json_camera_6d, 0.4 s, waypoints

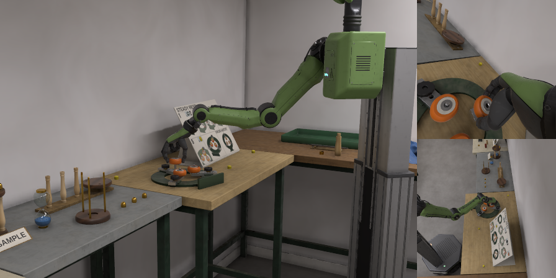R -139 86 2062, 0 98 18, -99 -3 11, 47, tips 15 15 124, 23 77 125, 6 78 125, -10 43 56. Base. Camera 537, 1 -98 -18
{"arm": {"position": [-0.139, 0.086, 2.062], "rotation": [-0.114, 0.179, -0.977, -0.994, -0.025, 0.111], "gripper": 0.047, "thumb": [0.015, 0.015, 0.124], "index": [0.023, 0.077, 0.125], "middle": [0.006, 0.078, 0.125], "ring": [-0.010, 0.043, 0.056]}, "base": [0.000, 0.000, 0.000]}

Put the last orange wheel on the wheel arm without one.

{"arm": {"position": [-0.139, 0.096, 2.064], "rotation": [-0.115, 0.181, -0.977, -0.993, -0.026, 0.112], "gripper": 0.033, "thumb": [0.017, 0.036, 0.120], "index": [0.023, 0.067, 0.124], "middle": [0.006, 0.066, 0.122], "ring": [-0.010, 0.042, 0.056]}, "base": [0.000, 0.000, 0.000]}
